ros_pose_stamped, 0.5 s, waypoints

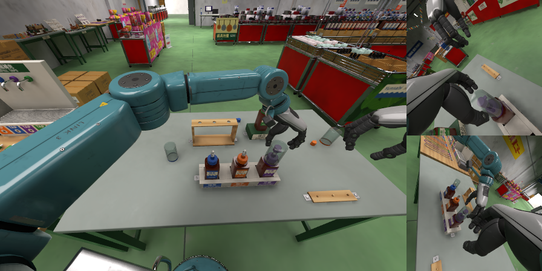R 437 -311 1093, 0 0 -100, 58 82 0, 30, tips 15 24 124, 24 69 126, 6 69 126. L 502 -168 1009, 1 0 -100, -15 99 0, 58, tips 15 -10 125, 24 -83 125, 7 -83 125. Base. Head 12 45. Camera 158 17 1340, 70 15 -70, 21 -98 0
right_pose: {position: {x: 0.4368, y: -0.3111, z: 1.0932}, orientation: {x: -0.303, y: -0.953, z: -0.001, w: 0.001}}
right_gripper: {position: 0.0297}
right_thumb: {thumb_x: 0.0146, thumb_y: 0.0244, thumb_z: 0.1243}
right_index: {index_x: 0.0240, index_y: 0.0690, index_z: 0.1257}
right_middle: {middle_x: 0.0060, middle_y: 0.0691, middle_z: 0.1256}
left_pose: {position: {x: 0.5016, y: -0.1682, z: 1.0092}, orientation: {x: -0.076, y: 0.997, z: 0.002, w: 0.003}}
left_gripper: {position: 0.0581}
left_thumb: {thumb_x: 0.0149, thumb_y: -0.0099, thumb_z: 0.1246}
left_index: {index_x: 0.0239, index_y: -0.0831, index_z: 0.1253}
left_middle: {middle_x: 0.0066, middle_y: -0.0829, middle_z: 0.1252}
base: {forward: 0.0000, left: 0.0000, turn_left: 0.000}
head: {pan: 0.210, tilt: 0.778}

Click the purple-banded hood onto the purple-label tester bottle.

right_pose: {position: {x: 0.4365, y: -0.3115, z: 1.0931}, orientation: {x: -0.306, y: -0.952, z: -0.001, w: 0.001}}
right_thumb: {thumb_x: 0.0148, thumb_y: 0.0242, thumb_z: 0.1243}
right_index: {index_x: 0.0239, index_y: 0.0691, index_z: 0.1257}
right_middle: {middle_x: 0.0060, middle_y: 0.0692, middle_z: 0.1256}
left_pose: {position: {x: 0.5012, y: -0.1684, z: 1.0248}, orientation: {x: -0.072, y: 0.997, z: -0.003, w: 0.004}}
left_gripper: {position: 0.0587}
left_thumb: {thumb_x: 0.0147, thumb_y: -0.0101, thumb_z: 0.1246}
left_index: {index_x: 0.0238, index_y: -0.0833, index_z: 0.1253}
left_middle: {middle_x: 0.0067, middle_y: -0.0831, middle_z: 0.1252}
base: {forward: 0.0001, left: 0.0000, turn_left: 0.000}
